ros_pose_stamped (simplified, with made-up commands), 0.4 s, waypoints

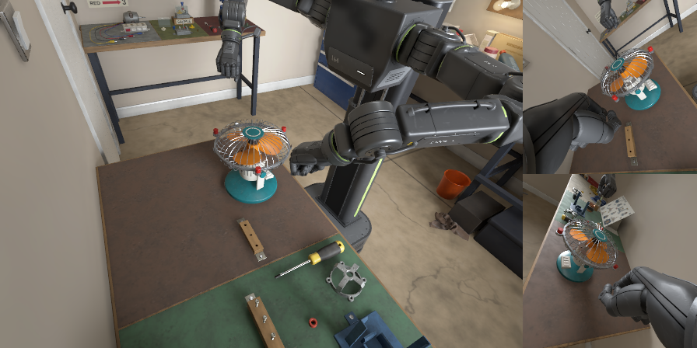R 446 -189 243, 0 0 -100, 64 77 0, 0, tips 29 55 85, 17 35 54, 5 33 53, -8 31 50, -18 32 46. L 522 292 246, 1 -1 -100, -32 95 -1, 0, tips 29 -54 85, 17 -35 53, 5 -34 54, -9 -32 50, -19 -31 46. Base. Camera 848 593 651, -42 -60 -68, -85 53 6
right_pose: {position: {x: 0.4459, y: -0.1888, z: 0.2435}, orientation: {x: -0.340, y: -0.940, z: 0.000, w: 0.000}}
right_gripper: {position: 0.0000}
right_thumb: {thumb_x: 0.0292, thumb_y: 0.0549, thumb_z: 0.0854}
right_index: {index_x: 0.0173, index_y: 0.0351, index_z: 0.0536}
right_middle: {middle_x: 0.0047, middle_y: 0.0335, middle_z: 0.0533}
right_ring: {ring_x: -0.0084, ring_y: 0.0313, ring_z: 0.0496}
right_little: {little_x: -0.0184, little_y: 0.0316, little_z: 0.0458}
left_pose: {position: {x: 0.5221, y: 0.2924, z: 0.2458}, orientation: {x: -0.161, y: 0.987, z: -0.005, w: 0.002}}
left_gripper: {position: 0.0000}
left_thumb: {thumb_x: 0.0289, thumb_y: -0.0544, thumb_z: 0.0853}
left_index: {index_x: 0.0174, index_y: -0.0351, index_z: 0.0532}
left_middle: {middle_x: 0.0050, middle_y: -0.0339, middle_z: 0.0541}
left_ring: {ring_x: -0.0086, ring_y: -0.0316, ring_z: 0.0496}
left_little: {little_x: -0.0186, little_y: -0.0312, little_z: 0.0461}
base: {forward: 0.0000, left: 0.0000, turn_left: 0.000}

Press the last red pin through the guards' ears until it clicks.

right_pose: {position: {x: 0.4462, y: -0.1894, z: 0.2426}, orientation: {x: -0.341, y: -0.940, z: -0.001, w: 0.000}}
right_thumb: {thumb_x: 0.0294, thumb_y: 0.0551, thumb_z: 0.0852}
right_index: {index_x: 0.0174, index_y: 0.0355, index_z: 0.0539}
right_middle: {middle_x: 0.0047, middle_y: 0.0336, middle_z: 0.0536}
right_ring: {ring_x: -0.0084, ring_y: 0.0313, ring_z: 0.0498}
right_little: {little_x: -0.0183, little_y: 0.0316, little_z: 0.0458}
left_pose: {position: {x: 0.5208, y: 0.3005, z: 0.2481}, orientation: {x: -0.172, y: 0.985, z: -0.001, w: 0.001}}
left_thumb: {thumb_x: 0.0286, thumb_y: -0.0545, thumb_z: 0.0851}
left_middle: {middle_x: 0.0052, middle_y: -0.0336, middle_z: 0.0547}
left_little: {little_x: -0.0184, little_y: -0.0311, little_z: 0.0460}
base: {forward: -0.0001, left: -0.0001, turn_left: 0.000}
